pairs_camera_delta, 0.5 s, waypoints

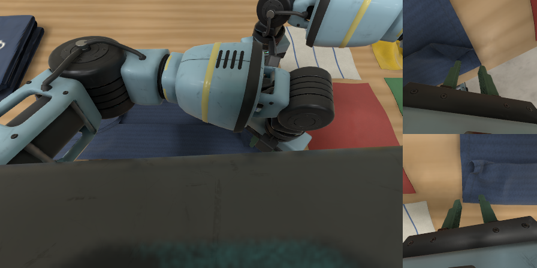R 158 -179 555, 1 41 91, -98 21 -8, 36. L 150 36 456, 0 41 91, 74 61 -28, 36. Base. Head -3 66. Camera 1300, 0 -41 -91

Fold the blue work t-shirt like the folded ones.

R: position x=+0 y=+1 z=+1 rotation rx=+0.0 ry=+0.0 rz=+0.1 | L: position x=+0 y=+2 z=+5 rotation rx=+0.0 ry=+0.1 rz=+0.0 | base forward=+0 left=+0 turn_left=+0.0 | head pan=+0.2 tilt=-0.4
